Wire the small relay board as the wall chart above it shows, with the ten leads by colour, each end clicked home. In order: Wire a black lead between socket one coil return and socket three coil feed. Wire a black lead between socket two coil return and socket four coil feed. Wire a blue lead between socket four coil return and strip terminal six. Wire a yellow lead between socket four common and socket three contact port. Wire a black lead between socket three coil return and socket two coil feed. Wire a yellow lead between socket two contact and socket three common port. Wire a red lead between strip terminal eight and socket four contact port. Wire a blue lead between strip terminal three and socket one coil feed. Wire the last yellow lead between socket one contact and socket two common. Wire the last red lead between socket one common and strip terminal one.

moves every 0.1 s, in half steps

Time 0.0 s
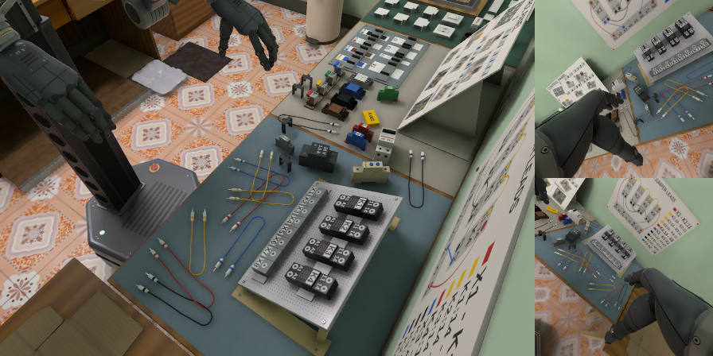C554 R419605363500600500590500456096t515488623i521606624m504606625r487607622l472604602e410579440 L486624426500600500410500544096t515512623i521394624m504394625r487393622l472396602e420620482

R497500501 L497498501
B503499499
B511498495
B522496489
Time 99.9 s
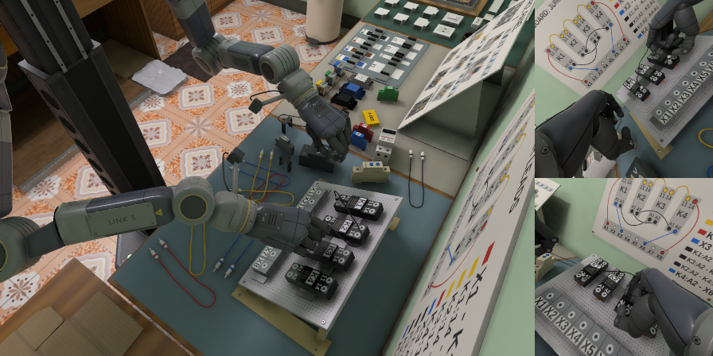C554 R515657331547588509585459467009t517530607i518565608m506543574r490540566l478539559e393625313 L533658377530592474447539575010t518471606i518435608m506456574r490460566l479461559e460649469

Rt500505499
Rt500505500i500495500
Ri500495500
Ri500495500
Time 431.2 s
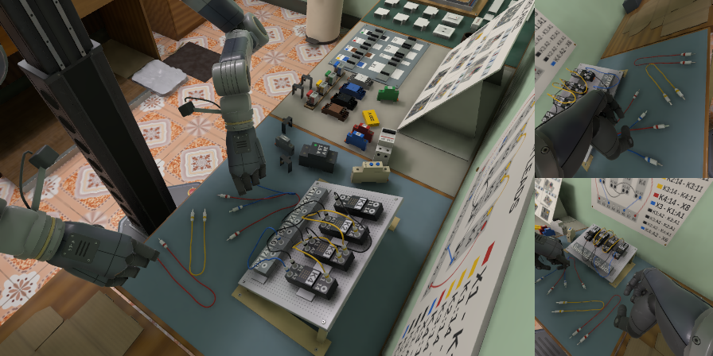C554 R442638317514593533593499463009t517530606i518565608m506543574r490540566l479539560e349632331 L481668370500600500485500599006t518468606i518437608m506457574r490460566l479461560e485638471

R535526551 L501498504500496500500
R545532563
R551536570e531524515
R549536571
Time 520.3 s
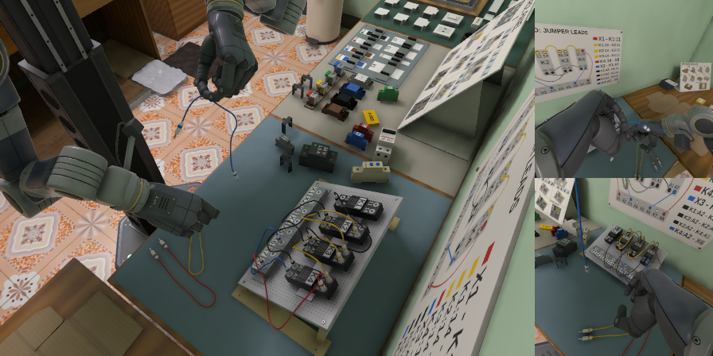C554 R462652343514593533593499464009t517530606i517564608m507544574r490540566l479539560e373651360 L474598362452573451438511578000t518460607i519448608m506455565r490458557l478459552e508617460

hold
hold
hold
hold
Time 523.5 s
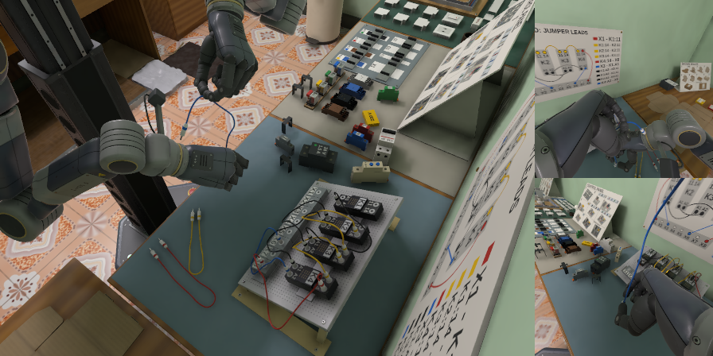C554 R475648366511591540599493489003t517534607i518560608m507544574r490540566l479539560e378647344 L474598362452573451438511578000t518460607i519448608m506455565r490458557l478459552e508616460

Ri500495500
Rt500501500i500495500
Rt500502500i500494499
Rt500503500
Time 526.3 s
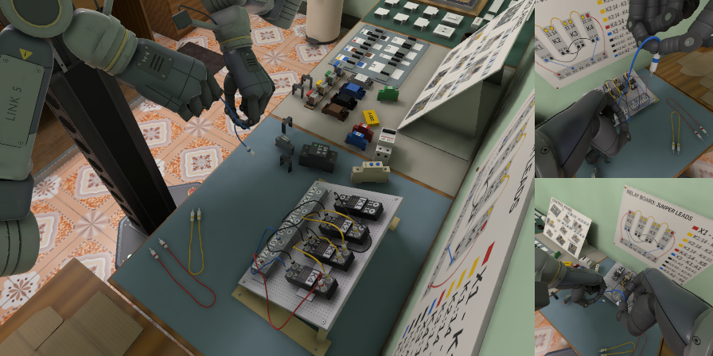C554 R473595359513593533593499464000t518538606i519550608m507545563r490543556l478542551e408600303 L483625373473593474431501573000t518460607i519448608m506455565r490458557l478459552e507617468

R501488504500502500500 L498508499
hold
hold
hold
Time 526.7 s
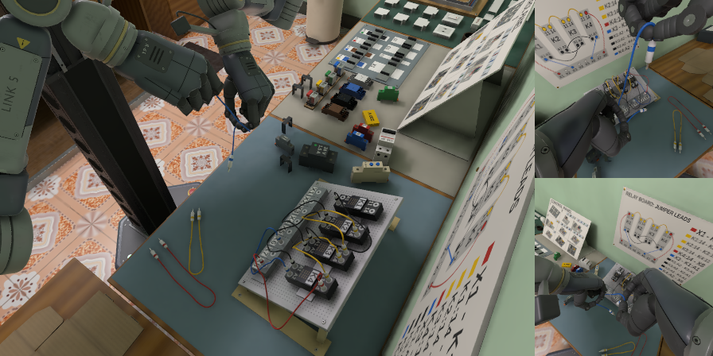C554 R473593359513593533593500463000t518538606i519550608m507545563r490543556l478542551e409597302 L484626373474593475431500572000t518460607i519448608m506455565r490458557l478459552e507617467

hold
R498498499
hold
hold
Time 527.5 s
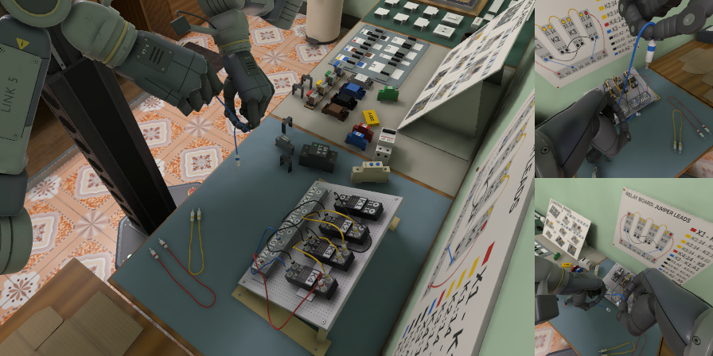C554 R473593359514593533593500463000t518538606i519550608m507545563r490543556l478542551e408597302 L484626373474593475431500572000t518461606i519446607m507456567r490458559l478459554e507617467

Li499489500l500500504
Lt500506500i499494500m500500502r500500502
Lm500500505r500500502l500500502
Lr500500502l501501502
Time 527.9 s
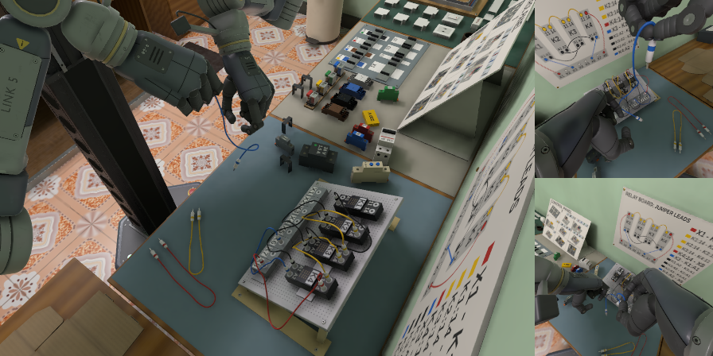C554 R473593359514593533593500463000t518538606i519550608m507545563r490543556l478542551e408597302 L484626373474593475431500572010t518471607i518435608m507457571r490459563l478460558e507617467

L502500505r500500502
L511504521r500500502
L524510539500504500500
L536522553500506500500
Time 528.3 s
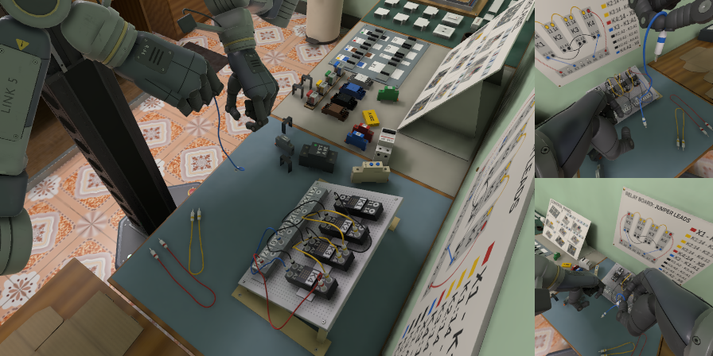C554 R473593359514593533593500463000t518538606i519550608m507545563r490543556l478542551e408597302 L486627377474593476432500573010t518471606i517435608m507457574r490459565l479461560e504618474

L539538557500506500500e440526589
L529560543500506500500e434530576
L516576525500506500500e432534552
L508578513500506500500e440532536
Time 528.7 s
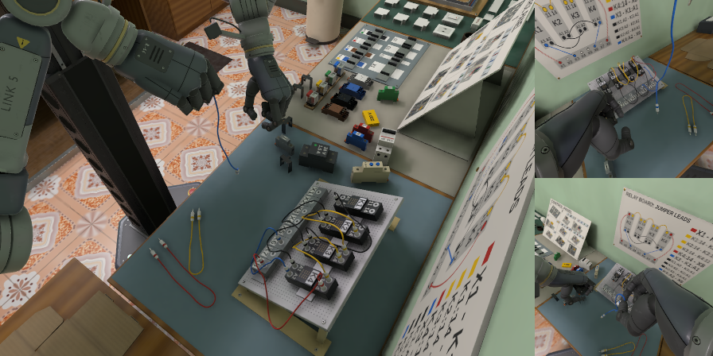C554 R473593359514593533593500464000t518538606i519550608m507545563r490543556l478542551e408597302 L493639386473593477435500576010t518471606i517435608m507457574r490459566l479461560e490625490

L504568508e454522526
L502552505501502498500
L501534504501502498500
L499516504500502500500
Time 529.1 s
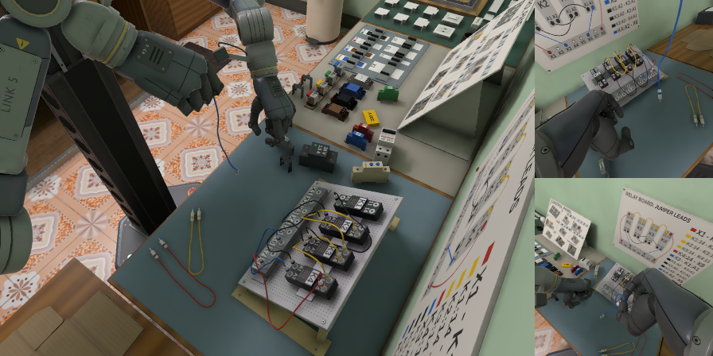C554 R473593359514593533593500463000t518538606i519550608m507545563r490543556l478542551e408597302 L494651387473593478437500578010t518471606i517435608m507457574r490459566l479461560e482628494

hold
hold
hold
hold
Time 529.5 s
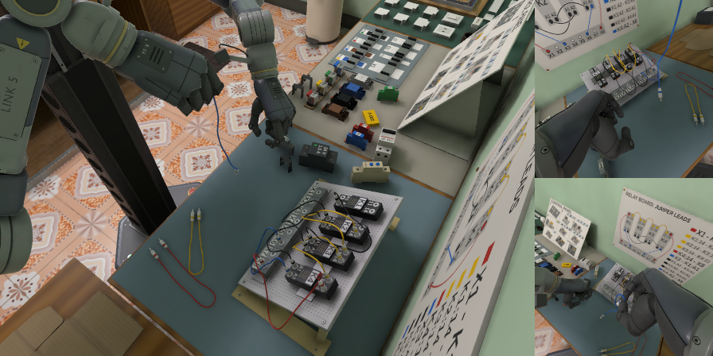C554 R473593359514593533593500463000t518538606i519550608m507545563r490543556l478542551e408597302 L494652387472593477437500578010t518471606i517435608m507457574r490459566l479461560e482628494

L500500494502506501500
L503500486505512504500
L504500478507520509500
L504500472509526510500
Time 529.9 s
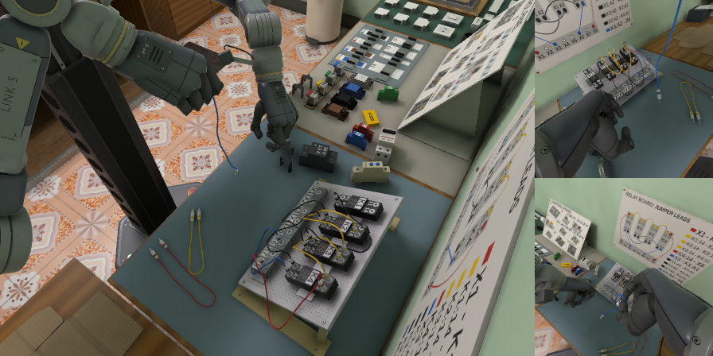C554 R473593359514593533593499463000t518538606i519550608m507545563r490543556l478542551e408597302 L494652385467593483445495583010t518471606i517435608m507457574r490459566l479461560e488626490

L506500466511530510500
L506500466510530512500
L504498465510530512500
L504498465510530512500
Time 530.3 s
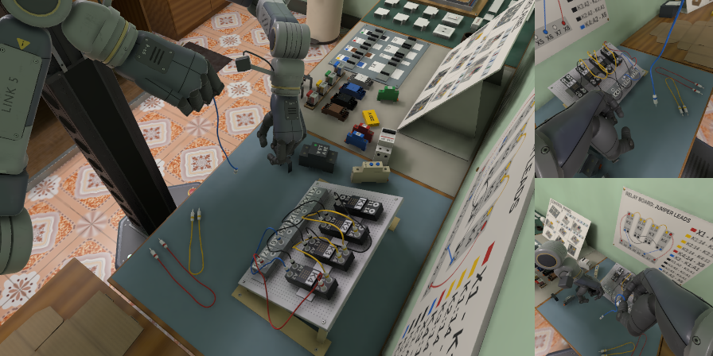C554 R473593359514593533593500463000t518538606i519550608m507545563r490543556l478542551e408597302 L496652378457590500466484593010t518471606i517435608m507457574r490459566l479461560e501620478

L504500465510530512500
L504500465511528510500
L504500465511528510500
L504500465510530512500
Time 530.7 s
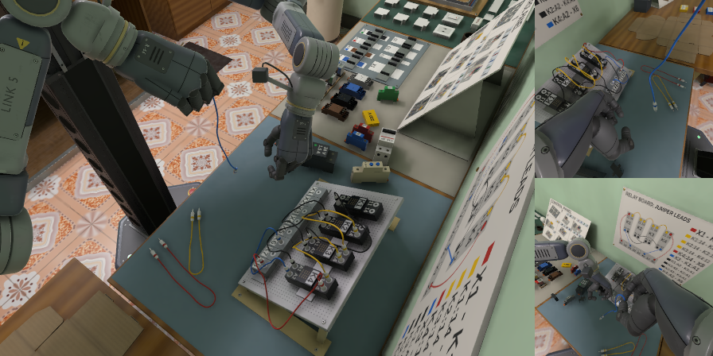C554 R473593359514593533593500463000t518538606i519550608m507545563r490543556l478542551e408597302 L497652371451585518489473596010t518471606i517435608m507457574r490459566l479461560e509614463

L503502469510530512500
L496500471509528510500
L477494477507524509500e507478439
L459490483506518506500
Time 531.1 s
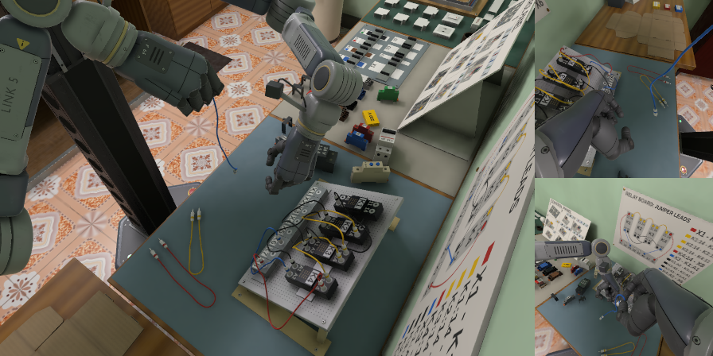C554 R473593359514593533593500463000t518538606i519550608m507545563r490543556l478542551e408597302 L495652365449579534512467594010t518471606i517435608m507457574r490459566l479461560e512609448

R497498503 L449488494
L445488504
L455490507500500500500
L466492507
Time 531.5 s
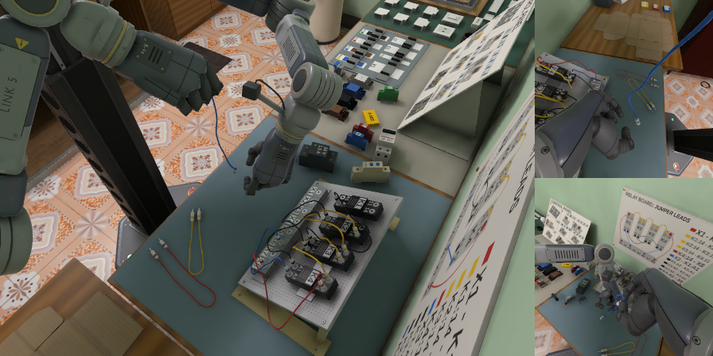C554 R473593359514593533593499463000t518538606i519550608m507545563r490543556l478542551e408597302 L485650364450578538516465592010t518471606i517435608m507457574r490459566l479461560e512610446

L471494504
L473494503
L482496502
hold
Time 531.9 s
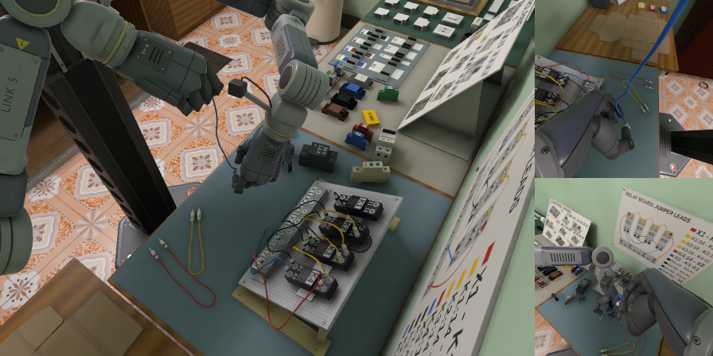C554 R473593359514593533593500463000t518538606i519550608m507545563r490543556l478542551e408597302 L480649365450578538516465592010t518471606i517435608m507457574r490459566l479461560e511611446

hold
L499498502
hold
hold
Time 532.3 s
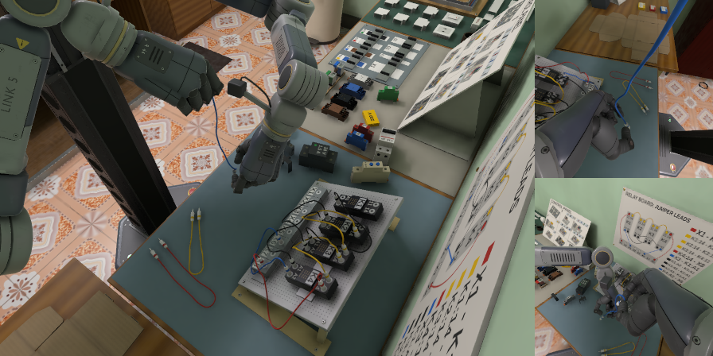C554 R473593359514593533593500463000t518538606i519550608m507545563r490543556l478542551e408597302 L480648365450578538516465592010t518471606i517435608m507457574r490459566l479461560e511611446

L495504502
L492508504
L494506504
hold
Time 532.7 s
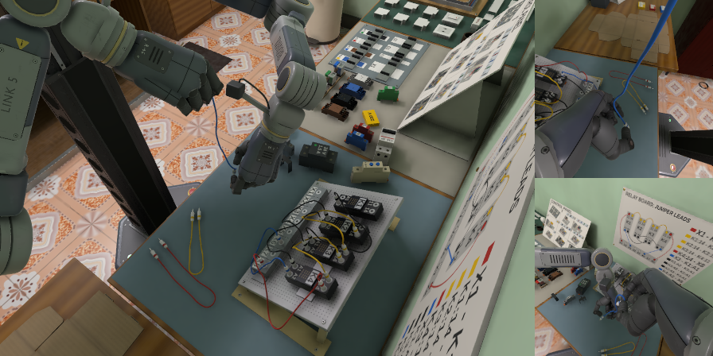C554 R473593359514593533593500463000t518538606i519550608m507545563r490543556l478542551e408597302 L479650365450578538516465592010t518471606i517435608m507457574r490459566l479461560e511611447

L497500501
hold
Le503494499
L497500501
L497502501
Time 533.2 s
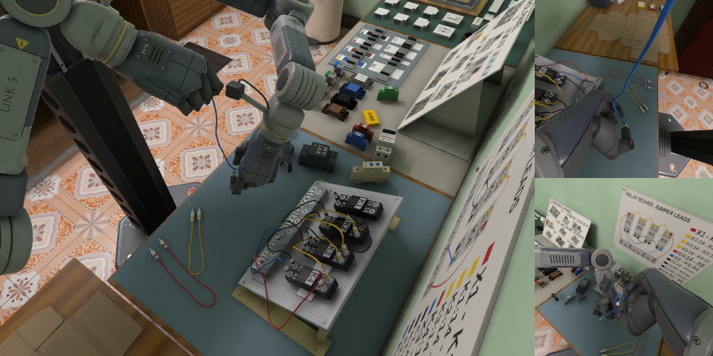C554 R473593359514593533593500463000t518538606i519550608m507545563r490543556l478542551e408597302 L479650365450578538516465592010t518471606i517435608m507457574r490459566l479461560e511611447

hold
Lt500495500i501505500
hold
Li501505500
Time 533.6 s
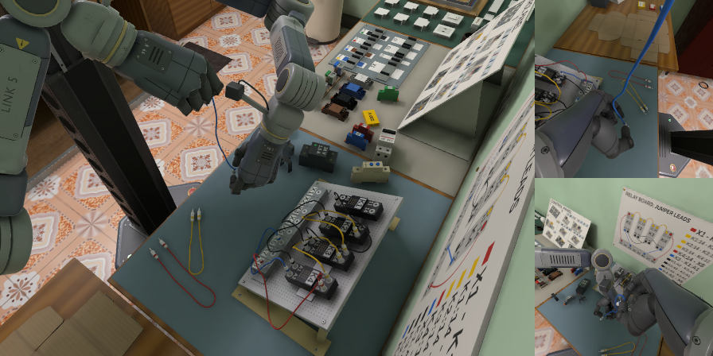C554 R473593359514593533593500463000t518538606i519550608m507545563r490543556l478542551e408597302 L479650365450578538516465592005t518468606i518438608m507457574r490459566l479461560e511611447

Li500505500
Lt500499500i500505500
Lt500499500i500505500
Lt500498500i501505500
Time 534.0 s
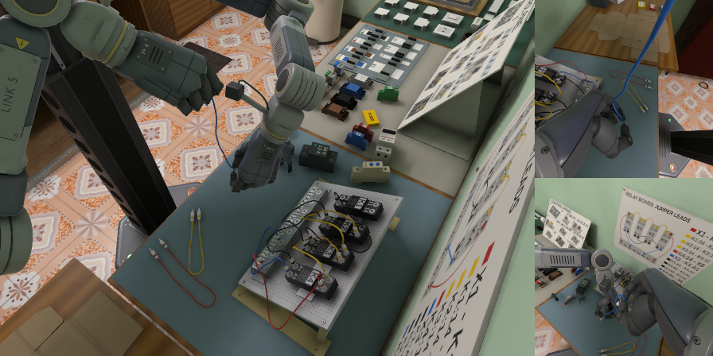C554 R473593359514593533593500463000t518538606i519550608m507545563r490543556l478542551e408597302 L479650365450578538516465592000t518465606i519444608m507457574r490459566l479461560e511611447

Lt500497500i501505500
Lt500497500
Lt500496500i501505499
Lt500499499i500503498
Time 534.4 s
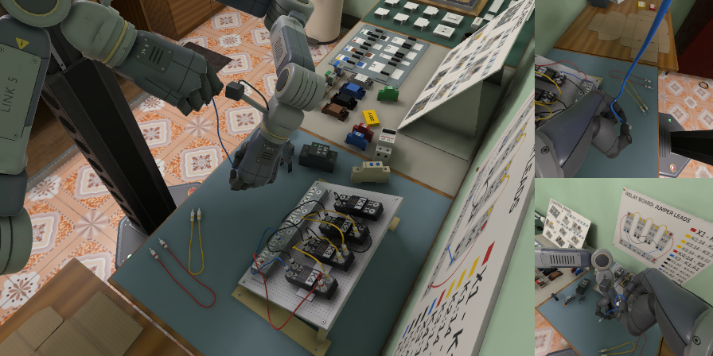C554 R473593359514593533593500463000t518538606i519550608m507545563r490543556l478542551e408597302 L479650365450578538516465592000t518463607i519448609m507457574r490459566l479461560e511611447

Lt500496498i500505497m500500498r500500498l500500498
Lt501495497i501506496m500500497r500500497
Lt501494497m500500497l500500497
Lt501493497i502507496m500500497r500500497
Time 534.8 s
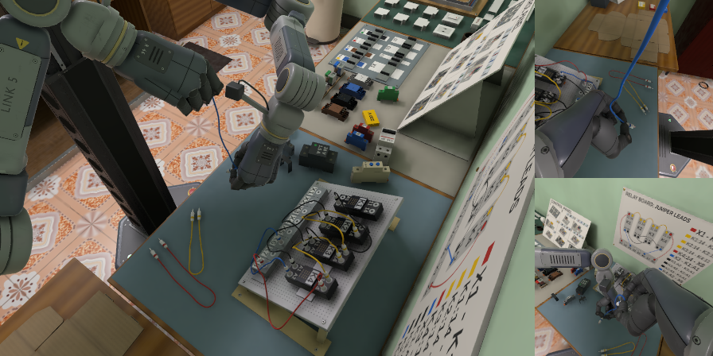C554 R473593359514593533593500463000t518538606i519550608m507545563r490543556l478542551e408597302 L479650365450578538516465592000t518463606i520450608m507457572r490459563l479461558e511611447

Lt501493497m500500497r500500497l501500498
R502508501498500499500 L504496501499498497500t501493496i500507495m500500497l501499498
R505526498497500497500 L514490503496494494500t501492496m500500497r500500497l501499498
R509534493493498495500 L527484501491488488500t501491496i498507496m500500497l500500498
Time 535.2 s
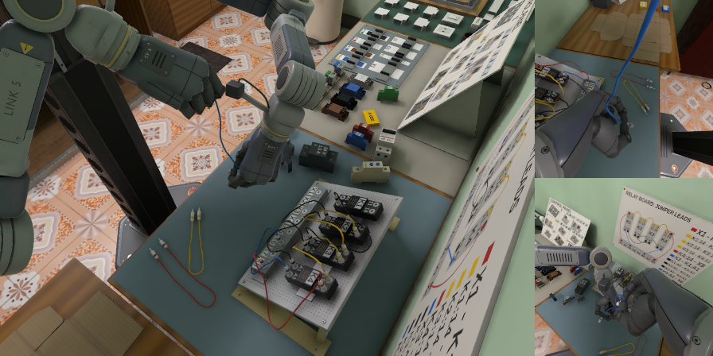C554 R474596358514593532593498464000t518538606i519550608m507545563r490543556l478542551e407599303 L480649365451579536514466593000t517462606i521450607m507457568r490459560l479460555e511611448

R510528489490498492500 L540478502487482483500t502491496i501508495m500500497r500499497l500500498
R514526486486500491500 L548474502485480477500t502492496m500500497l500500498
R518536481484500490500 L550474503485480476500t501495498i501505497m500500497l500499498
R518546479485498488500 L551474501485478477500t501496498m500499498r499499499e508482537
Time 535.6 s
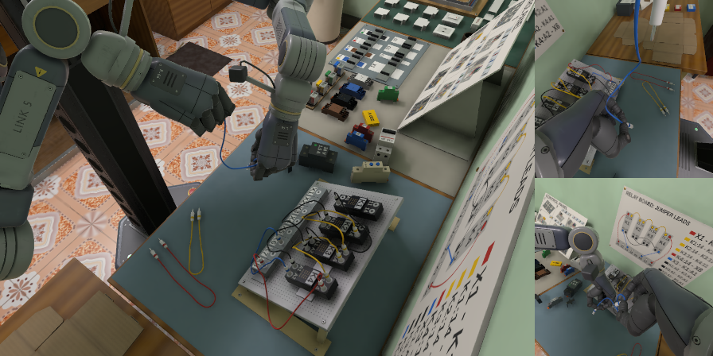C554 R478603355520595524593489465000t518538606i519550608m507545563r490543556l478542551e403605303 L491645365460589521495475597000t517462606i519450607m507456565r490459558l479460553e513609456

R518550479485498488500 L551474501485478477500l500499499e507484534
R520550480483498488500 L551474501485478477500r499499499
R520550480483498488500e462536512 L551474501485480477500
R520550480483498488500e461534514 L551474501485480477500
